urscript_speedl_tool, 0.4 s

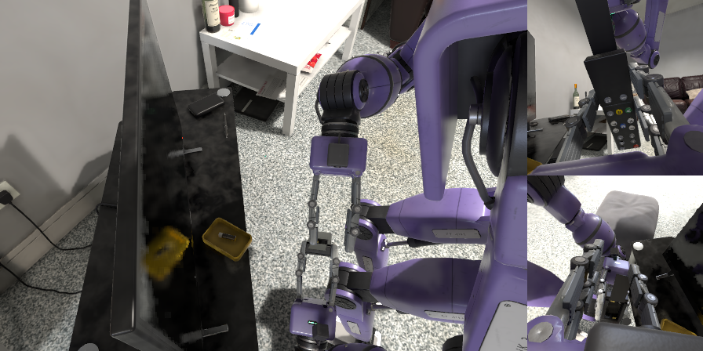R 122 489 240, -8 57 -82, -97 14 19, 46. L 126 640 272, 11 -44 89, 97 -14 -19, 49. Camera 801, 1 80 60, 100 -1 0

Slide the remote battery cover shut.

speedl(in_tool([-0.029, 0.000, 0.045, 0.00, 0.00, 0.00]), a=5) # right
rq_move(164) # right
speedl(in_tool([0.000, 0.000, 0.000, 0.00, 0.00, 0.00]), a=5) # left
rq_move(176) # left
